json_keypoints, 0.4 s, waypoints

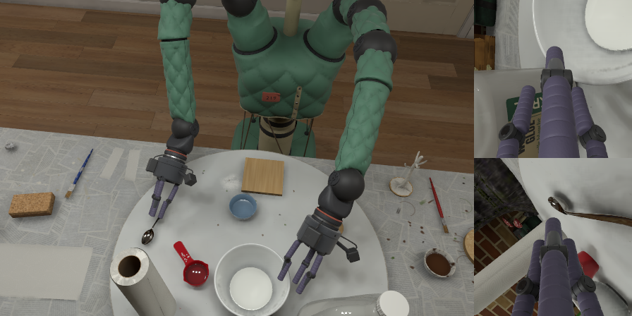R 728 -327 49, 86 -21 -46, -45 11 -89, 18. L 893 38 119, 70 -37 -61, -69 -54 -48, 42. Camera 1191 -59 966, -59 -6 -81, -12 99 1
{"right": {"points": [624.4, -302.1, 104.1, 736.6, -329.0, 65.8, 719.7, -324.8, 32.2]}, "left": {"points": [808.5, 82.8, 192.4, 871.4, 21.8, 104.7, 914.4, 55.2, 134.2]}}

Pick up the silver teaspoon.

{"right": {"points": [624.3, -301.8, 94.9, 736.5, -328.7, 56.8, 719.6, -324.5, 23.1]}, "left": {"points": [808.2, 81.8, 192.6, 871.1, 20.9, 104.8, 914.1, 54.2, 134.3]}}
